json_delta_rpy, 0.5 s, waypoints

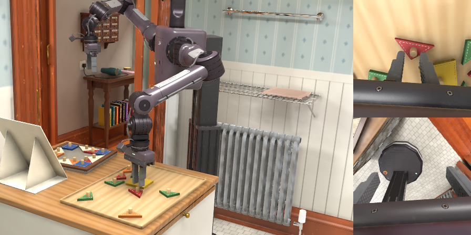R 423 -160 338, -4 3 -100, 10 -99 -4, 110. L 329 581 54, 0 0 -100, 49 -87 0, 24. Base. Camera 631 2052 682, -27 -93 -25, -96 27 5

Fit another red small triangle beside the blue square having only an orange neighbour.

{"right": {"position": {"x": -0.2, "y": 0.3, "z": 0.2}, "rotation": {"roll": 0.1, "pitch": 0.0, "yaw": 0.0}}, "left": {"position": {"x": 0.0, "y": -1.3, "z": -24.2}}, "base": {"forward": 0.1, "left": 0.1, "turn_left": 0.0}}
